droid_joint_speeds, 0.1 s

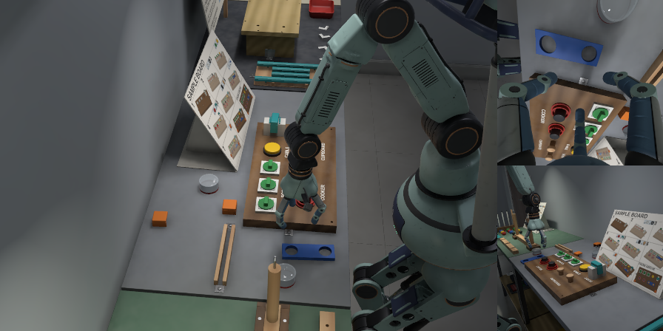R joints -15 20 130 -8 21 35, 330 92 850, 0 -1 -100, 97 -23 0, 79, tips 0 -47 146, 41 24 147, -42 24 147. Torso joints 258. Base. Camera 331 1241 1982, 8 -76 -64, -99 -11 0

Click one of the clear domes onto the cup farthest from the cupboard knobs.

[-0.61, 0.25, -0.44, -0.08, 0.18, -0.54, 0.43, 0.000, 0.000, 0.000, 0.000, 0.000, 0.000, 0.000, 0.000, 0.000, 0.000, 0.000, 0.000, 0.00]
